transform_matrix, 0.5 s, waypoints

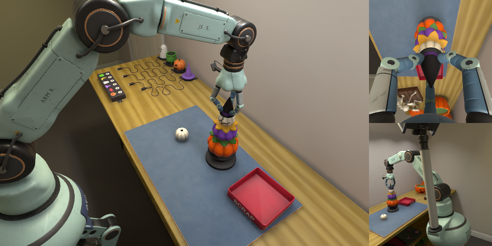R 585 -75 271, 0 -1 -100, 87 -49 1, 29, tips 0 -21 145, 19 11 145, -22 11 145. Base. Camera 147 -529 746, 38 65 -66, 86 -51 -1
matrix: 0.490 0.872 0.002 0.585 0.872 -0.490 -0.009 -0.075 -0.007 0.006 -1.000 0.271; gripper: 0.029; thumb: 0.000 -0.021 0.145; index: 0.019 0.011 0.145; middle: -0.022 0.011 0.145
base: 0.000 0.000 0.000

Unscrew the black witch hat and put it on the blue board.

matrix: -0.539 0.842 0.005 0.584 0.842 0.539 -0.003 -0.076 -0.005 0.003 -1.000 0.273; gripper: 0.015; thumb: 0.000 0.000 0.134; index: -0.006 -0.003 0.130; middle: 0.007 -0.003 0.128
